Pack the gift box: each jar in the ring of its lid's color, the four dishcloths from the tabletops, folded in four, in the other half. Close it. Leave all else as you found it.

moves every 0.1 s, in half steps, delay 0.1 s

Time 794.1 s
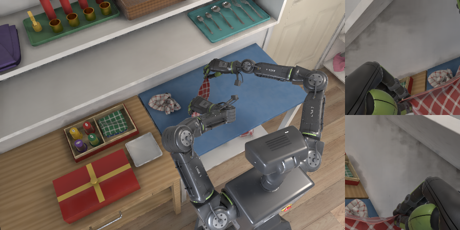C557 R533778488452586516418450527000t514542625i522551626m504549625r487547622l473549609e639735437 L515778439471593525571538440000t516461625i521448626m504453625r487453622l473451609e495713364

Re508530510
Re508534510
Re510538511
R499496498e508538510
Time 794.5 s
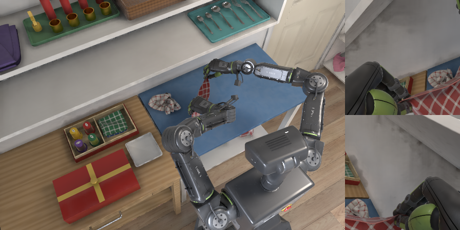C557 R533778488452587516418450527000t514542625i522551626m504549625r487547622l473549609e641741439 L515778439471593524571538440000t516461625i521448626m504453625r487453622l473451609e495713363

Re506544512
Re506546510
Re504548509
Re502552509
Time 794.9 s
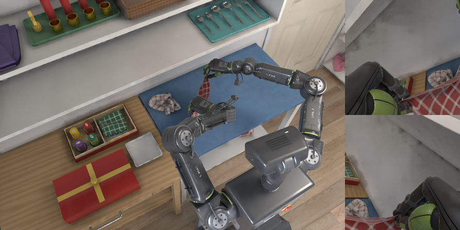C557 R533778488452587516418450527000t514542625i522551626m504549625r487547622l473549609e643749441 L515778439471593525571538440000t516461625i521448626m504453625r487453622l473451609e495713364

R501496496e500556508
Re496556507
Re495544505
hold
